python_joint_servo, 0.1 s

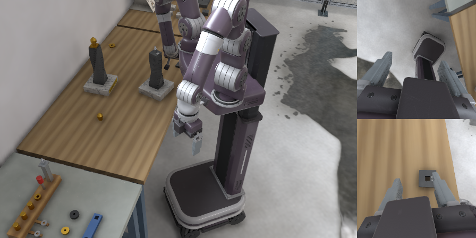R joints 70 23 83 92 41 -54 17, 33 -466 66, -36 -56 -74, -84 55 0, 61. L joints 35 5 11 123 0 40 -18, 302 358 323, 1 0 -100, 29 -96 0, 94. Torso joints 856. Base. Camera 622 1085 1224, -26 -66 -71, -94 35 2
right.servo_j([1.228, 0.394, 1.442, 1.598, 0.721, -0.938, 0.295])
right.gripper.move(0.061)
left.servo_j([0.615, 0.086, 0.199, 2.154, 0.007, 0.696, -0.322])
left.gripper.move(0.094)
torso.move(0.856)
base.move(0.000, 0.000, 0.000)

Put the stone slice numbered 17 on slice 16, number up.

right.servo_j([1.239, 0.484, 1.428, 1.519, 0.831, -0.908, 0.326])
